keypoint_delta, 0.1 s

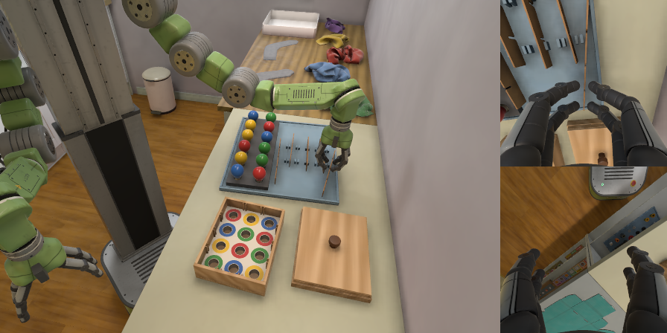R -402 636 314, 0 100 0, 77 0 64, 126, tips 18 -74 147, 18 74 147, -18 74 147, -18 -74 147. L 266 683 762, -1 100 0, 93 1 -36, 12, tips 18 14 147, 18 -14 147, -18 -14 147, -18 14 147. Base. Camera 784, 0 67 74, 100 0 0

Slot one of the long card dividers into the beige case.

R500500500 L508513510506501498497501501t500500500i500500500m500500500r500500500 B500500500
